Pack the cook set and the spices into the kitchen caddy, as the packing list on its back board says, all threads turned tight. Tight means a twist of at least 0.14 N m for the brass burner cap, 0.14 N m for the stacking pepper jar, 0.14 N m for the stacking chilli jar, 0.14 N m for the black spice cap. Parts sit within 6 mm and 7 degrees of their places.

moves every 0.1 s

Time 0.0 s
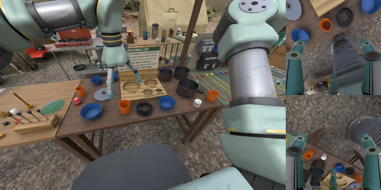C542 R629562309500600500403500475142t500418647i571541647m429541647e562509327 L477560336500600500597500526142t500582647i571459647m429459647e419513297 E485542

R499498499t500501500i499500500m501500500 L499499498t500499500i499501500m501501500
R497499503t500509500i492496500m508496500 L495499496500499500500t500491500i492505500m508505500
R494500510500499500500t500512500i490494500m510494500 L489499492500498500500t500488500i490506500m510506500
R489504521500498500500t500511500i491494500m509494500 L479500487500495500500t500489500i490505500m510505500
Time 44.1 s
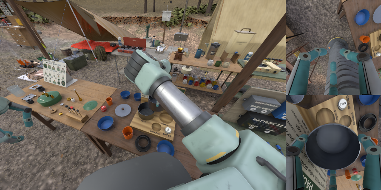C542 R526625382500600499406500466138t500422647i567537647m433536647e501537322 L400575290500600500527500596040t500528647i524486647m476486647e360536236 E485542

R449525521e501530507
R460533516t501512503m512491503
R474534510
R487530505
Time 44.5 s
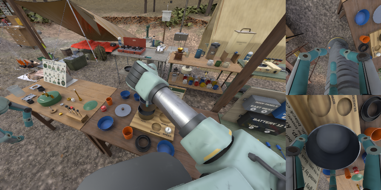C542 R512633388500600499406500466138t500422647i567537647m433536647e501548324 L400575290500600500527500596040t500528647i524486647m476486647e360536236 E485542

R496520501
R500510499
hold
hold
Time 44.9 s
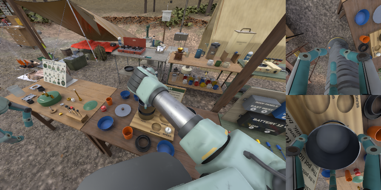C542 R509641389499600500406499466138t500422647i567537647m433536647e501552325 L400575289500600500527500596040t500528647i524486647m476486647e360536235 E485542

hold
Rt501512503i486489504
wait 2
R503498498
R504498498
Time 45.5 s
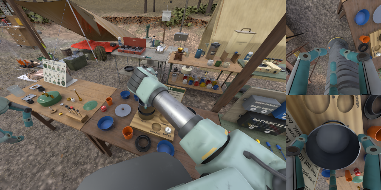C542 R510641389499600500406499466138t500422647i567536647m433536647e501552325 L400575290500600500527500596040t500528647i524486647m476486647e360536236 E485542

hold
hold
hold
R501499498
R501501497t501513503m511491503
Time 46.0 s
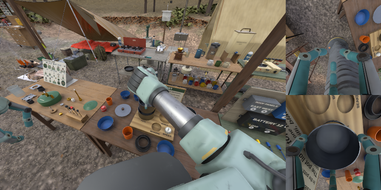C542 R510641389499600500406499466138t500422647i567536647m433536647e501552325 L400575290500600500527500596040t500528647i524486647m476486647e360536236 E485542

R501510496
R501521497
R501534498
R502542499501501500500
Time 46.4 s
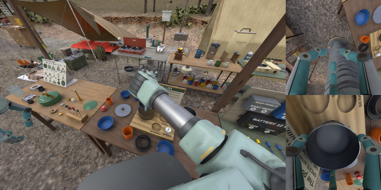C542 R510649388500600500406499466138t500422647i567536647m433536647e502556325 L400575290500600500527500596040t500528647i524486647m476486647e360536236 E485542

R502542499
R502536498
R501524498
R501515498
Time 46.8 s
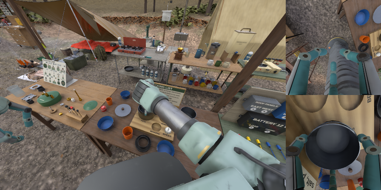C542 R510661388500600500406500467138t500421647i567536647m433536647e504567326 L400575289500600500527500596040t500528647i524486647m476486647e360536235 E485542

hold
Rt501513503i487488503m511492503
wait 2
Rt501507502i493495502m505496502
Rt500501500i500501500m500500501
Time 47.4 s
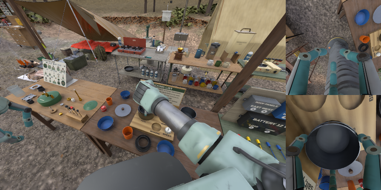C542 R510663388500600500406500467138t500421647i567536647m433536647e505568326 L400575290500600500527500596040t500528647i524486647m476486647e360536236 E485542

Rt500499500i501501500m499501500
Rt500497500i503501500m498501500
Rt500496500i503501500m497501500
Ri502502500m497502500
Ri501502500m498503500
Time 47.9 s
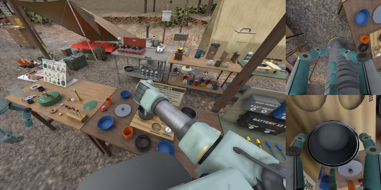C542 R510662388500600500406500467142t500416646i572540647m428539647e505568326 L400575290500600500527500596040t500528647i524486647m476486647e360536236 E485542

hold
Rt500501500i500501500m500502500
Rm501501499
R502494499i500501500
R502487498
R505481497t500504502i496498502m504498502
